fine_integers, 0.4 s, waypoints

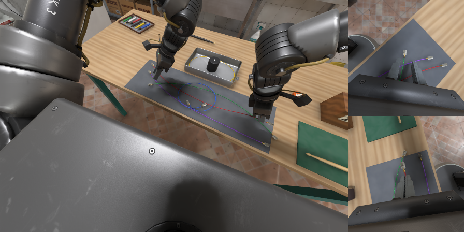R 425 -222 72, -6 -47 -88, -99 14 -1, 2. L 481 274 72, -21 42 -88, 89 46 1, 30. Base. Camera 109 24 486, 42 17 -89, 38 -92 0
42499,-22197,7171,17881,-20678,4596,155,48054,27430,7159,-13996,-23142,-3566,2971,0,0,0

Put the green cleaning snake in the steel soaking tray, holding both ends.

40032,-22540,3672,16135,-21873,4105,0,48075,27334,7171,-13996,-23143,-3569,2971,-5,0,-3
